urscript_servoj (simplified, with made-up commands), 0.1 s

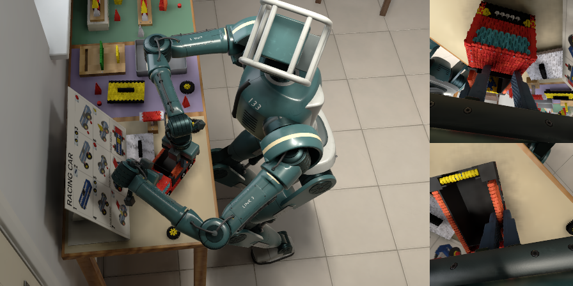R joints 90 5 -90 102 90 -90 51, 344 65 98, 0 0 -100, -72 70 0, 8. L joints 70 32 -65 85 -73 98 99, 438 91 104, -40 -40 -82, 71 -70 0, 34. Torso joints 278. Base. Camera 482 970 1673, -14 -51 -85, -98 22 3
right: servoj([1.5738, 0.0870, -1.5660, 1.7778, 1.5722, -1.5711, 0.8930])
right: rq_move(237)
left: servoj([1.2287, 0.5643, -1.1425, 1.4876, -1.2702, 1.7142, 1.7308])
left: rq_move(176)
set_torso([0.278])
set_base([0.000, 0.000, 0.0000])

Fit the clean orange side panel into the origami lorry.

right: servoj([1.5442, 0.0851, -1.5933, 1.7712, 1.5393, -1.5472, 0.8892])
right: rq_move(243)
left: servoj([1.2233, 0.5626, -1.1498, 1.4851, -1.2774, 1.7131, 1.7308])
